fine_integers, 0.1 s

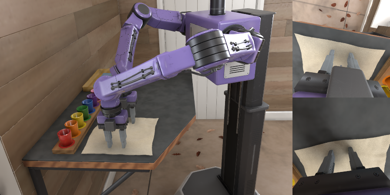R 479 75 13, 0 0 -100, -94 35 0, 40. L 542 246 25, -1 0 -100, 94 -35 -1, 40. Base. Camera 566 1003 540, -17 -89 -42, -97 22 -8
47919,7465,1317,-17959,25758,-9,4003,54210,24625,2530,-25792,-17849,58,4002,0,0,0

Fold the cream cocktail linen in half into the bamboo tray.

47933,7471,947,-17966,25754,-5,4003,54252,24659,2397,-25788,-17865,57,4002,3,0,3
